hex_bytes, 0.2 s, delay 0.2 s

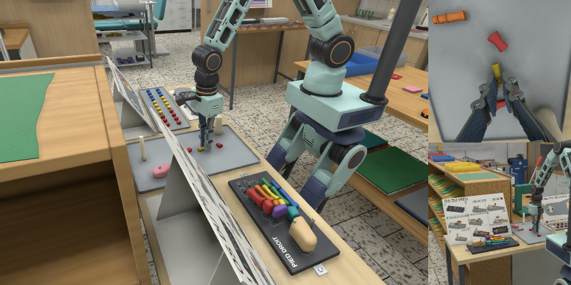R -14 499 753, 0 100 0, -57 0 82, 10. Base. Camera 1389, 1 55 83, 100 -3 0

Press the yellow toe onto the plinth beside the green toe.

81861F776802805539F2F800800800
